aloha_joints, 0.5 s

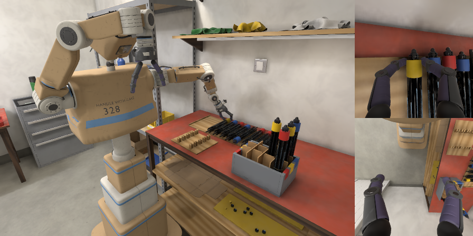R joints 154 -18 -139 56 70 95 -156, 282 34 1269, 0 0 -100, 0 100 0, 126, tips 0 -74 146, 0 74 147. L joints 102 65 132 73 38 -17 -49, 148 823 834, 30 48 -83, 94 0 34, 27, tips 0 22 145, 0 -21 146. Torso joints 519. Base. Camera 933 -395 1447, -69 61 -39, 67 74 -4
[1.774, 1.135, 2.299, 1.272, 0.669, -0.293, -0.858, 0.21, 0.000, 0.022, 0.145, 0.000, -0.021, 0.146, 2.688, -0.321, -2.422, 0.982, 1.220, 1.663, -2.721, 1.00, 0.000, -0.074, 0.146, 0.000, 0.074, 0.147, 0.519, 0.000, 0.000, 0.000]

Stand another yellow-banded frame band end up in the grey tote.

[1.815, 0.969, 2.173, 1.334, 0.585, -0.184, -0.777, 0.09, 0.000, 0.007, 0.140, 0.000, 0.001, 0.137, 2.689, -0.321, -2.422, 0.983, 1.221, 1.662, -2.721, 1.00, 0.000, -0.074, 0.146, 0.000, 0.074, 0.147, 0.519, 0.000, 0.000, 0.000]
